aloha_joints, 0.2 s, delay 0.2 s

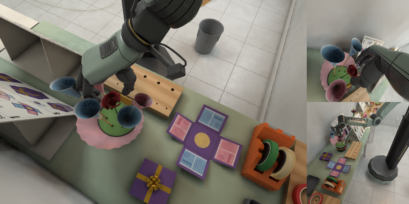R joints -16 38 65 -41 -99 76, 734 47 988, -2 -7 -100, 35 -94 6, 53, tips 19 20 149, 31 92 150, 8 92 150, -13 48 79. Torso joints 749. Camera 944 165 1369, -46 -2 -89, -11 99 4
[-0.278, 0.669, 1.136, -0.717, -1.736, 1.329, 0.46, 0.019, 0.020, 0.149, 0.031, 0.092, 0.150, 0.008, 0.092, 0.150, -0.013, 0.048, 0.079, 0.749]

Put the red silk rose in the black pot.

[-0.309, 0.656, 1.299, -0.744, -1.867, 1.248, 0.46, 0.019, 0.020, 0.149, 0.030, 0.093, 0.150, 0.007, 0.092, 0.150, -0.013, 0.048, 0.079, 0.749]
